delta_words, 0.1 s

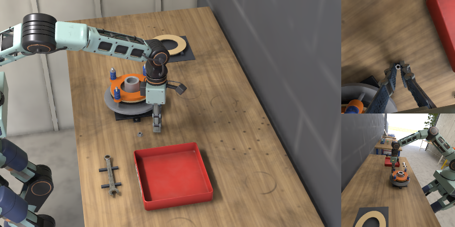R -53 1205 1432, -1 100 0, -6 0 -100, 12. Base. Camera 1231, 0 63 78, 100 1 0

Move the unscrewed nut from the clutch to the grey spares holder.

R down 3 tipaway 0 close 10 B500500500
